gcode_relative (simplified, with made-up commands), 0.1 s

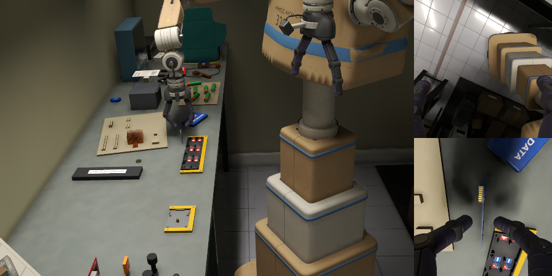R 358 -307 47, 0 0 -100, -93 38 0, 25, tips 0 -21 146, 0 21 146. L 260 304 375, 0 0 -100, 0 -100 0, 126, tips 0 75 146, 0 -74 147. Base. Camera 853 1050 730, -35 -81 -46, -90 43 -8

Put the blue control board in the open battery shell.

T1 G91 G1 X0.8 Y0.9 Z-6.8 A0.0 B0.0 C-0.5 S17.0
T1 M100 (thumb) 0.0 1.2 0.0
T2 G91 G1 X0.3 Y0.3 Z-0.1
